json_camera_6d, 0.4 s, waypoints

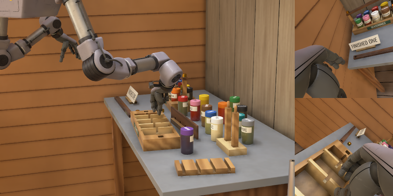R 43 53 1830, 0 95 33, -35 -31 89, 23, tips 15 28 124, 22 66 125, 5 66 125, -11 40 66, -27 38 60. L -394 -203 2205, 3 97 24, -72 19 -67, 96, tips 15 12 123, 26 -105 124, 5 -106 125, -16 -106 122, -40 -102 103. Base. Camera 588, -3 -97 -24
{"right": {"position": [0.043, 0.053, 1.830], "rotation": [-0.938, 0.109, -0.328, -0.345, -0.307, 0.887], "gripper": 0.023, "thumb": [0.015, 0.028, 0.124], "index": [0.022, 0.066, 0.125], "middle": [0.005, 0.066, 0.125], "ring": [-0.011, 0.040, 0.066], "little": [-0.027, 0.038, 0.060]}, "left": {"position": [-0.394, -0.203, 2.205], "rotation": [0.692, 0.156, -0.705, -0.721, 0.187, -0.667], "gripper": 0.096, "thumb": [0.015, 0.012, 0.123], "index": [0.026, -0.105, 0.124], "middle": [0.005, -0.106, 0.125], "ring": [-0.016, -0.106, 0.122], "little": [-0.040, -0.102, 0.103]}, "base": [0.000, 0.000, 0.000]}

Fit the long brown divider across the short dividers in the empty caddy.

{"right": {"position": [0.076, 0.052, 1.837], "rotation": [-0.994, -0.012, 0.112, 0.110, -0.332, 0.937], "gripper": 0.023, "thumb": [0.015, 0.027, 0.124], "index": [0.022, 0.066, 0.125], "middle": [0.005, 0.066, 0.125], "ring": [-0.011, 0.040, 0.066], "little": [-0.027, 0.038, 0.059]}, "left": {"position": [-0.393, -0.203, 2.205], "rotation": [0.692, 0.156, -0.705, -0.721, 0.186, -0.667], "gripper": 0.096, "thumb": [0.015, 0.012, 0.123], "index": [0.026, -0.105, 0.124], "middle": [0.005, -0.106, 0.125], "ring": [-0.016, -0.106, 0.122], "little": [-0.040, -0.102, 0.103]}, "base": [0.000, 0.000, 0.000]}
